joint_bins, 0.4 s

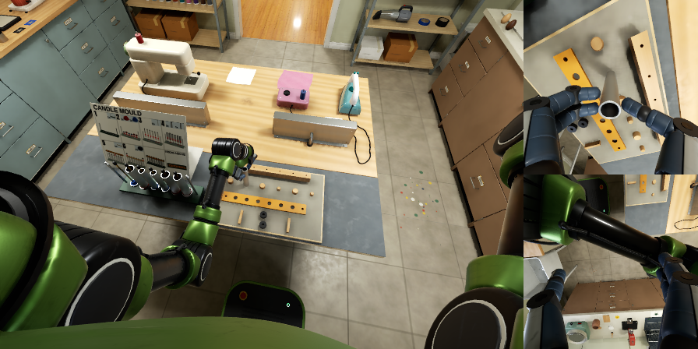R joints 29 79 128 20 115 -14, 234 -343 1587, 0 0 -100, 100 0 0, 126, tips 0 -75 146, 12 74 147, -12 74 147. L joints -3 8 96 17 -68 153, 571 169 974, -1 1 -100, 88 -47 -2, 26, tips 0 22 128, 12 -21 130, -12 -22 130. Torso joints 779. Base. Head 10 59. Camera 101 11 1769, 51 9 -86, 18 -98 0

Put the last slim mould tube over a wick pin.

128 128 128 128 128 128 255 128 128 128 128 128 128 128 128 128 128 128 127 128 129 128 25 128 125 129 128 131 129 128 131 129 128 128 128 128 128 128
